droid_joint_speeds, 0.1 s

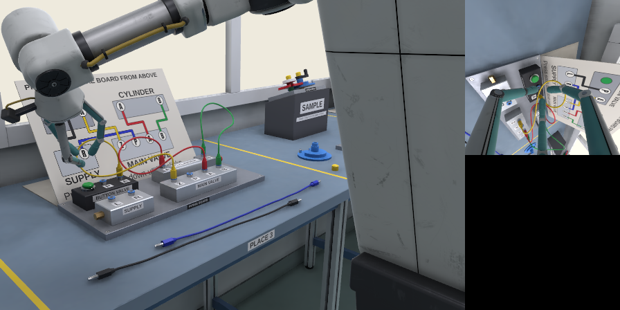R joints 91 10 -113 80 58 -82 116, 756 -61 933, 47 -38 -80, 63 -48 61, 22, tips 0 -18 200, 15 9 199, -15 9 199. Torso joints 387. Base. Camera -70 268 1187, 71 -64 -29, -67 -75 1

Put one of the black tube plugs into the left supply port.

[0.23, 0.67, 0.07, 0.72, 0.29, 0.29, -0.92, 0.86, 0.000, 0.000, 0.000, 0.000, 0.000, 0.000, 0.000, 0.000, 0.000, -0.001, 0.000, 0.000, 0.00]
